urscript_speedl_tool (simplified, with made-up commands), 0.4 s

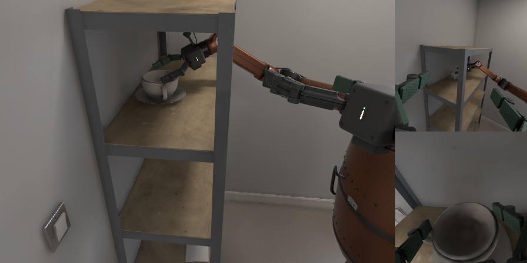R -150 397 1085, -88 38 -28, -31 -2 95, 138. L 173 181 467, -40 7 91, 90 20 38, 138. Camera 1718, 0 51 86, 100 0 0

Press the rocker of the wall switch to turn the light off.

right: speedl(in_tool([0.016, -0.008, -0.130, 0.00, 0.00, 0.00]), a=5)
right: rq_move(0)
left: speedl(in_tool([-0.124, -0.088, 0.065, 0.23, -0.16, -0.14]), a=5)
left: rq_move(59)
